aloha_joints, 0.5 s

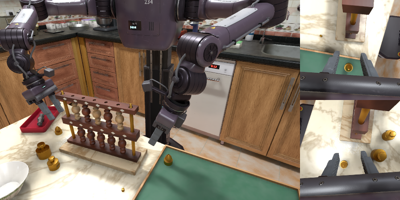R joints 92 51 -108 89 -61 21 28, 514 -208 123, -4 39 -92, 98 20 4, 47. L joints 94 51 -109 90 -59 20 42, 525 203 141, 0 -39 -92, -100 -1 0, 46. Torso joints 752. Base. Camera 948 348 512, -82 -32 -48, -36 93 -1
[1.647, 0.898, -1.896, 1.574, -1.034, 0.352, 0.734, 0.42, 1.601, 0.890, -1.887, 1.545, -1.057, 0.362, 0.491, 0.43, 0.752, 0.000, 0.000, 0.000]

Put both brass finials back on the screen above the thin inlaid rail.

[1.701, 0.761, -2.018, 1.544, -1.160, 0.154, 0.793, 0.42, 1.633, 0.789, -2.022, 1.591, -1.117, 0.094, 0.398, 0.43, 0.753, 0.000, 0.000, 0.000]
